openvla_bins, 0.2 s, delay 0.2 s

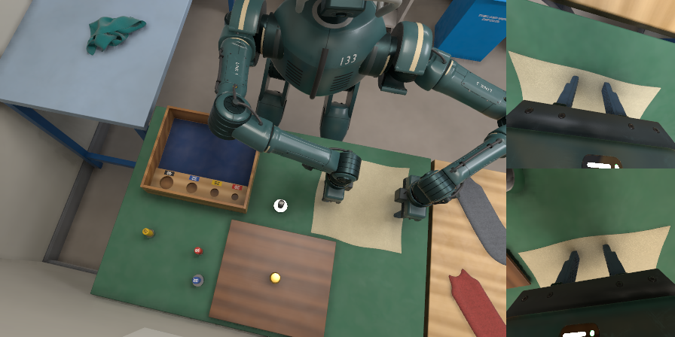R 221 65 976, 0 32 95, 20 -93 32, 45. L 429 111 961, 1 34 94, -21 92 -33, 45. Base. Camera 961, 0 -32 -95

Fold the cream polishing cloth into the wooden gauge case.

128 128 129 128 128 127 104 128 128 128 128 128 128 104 128 128 128
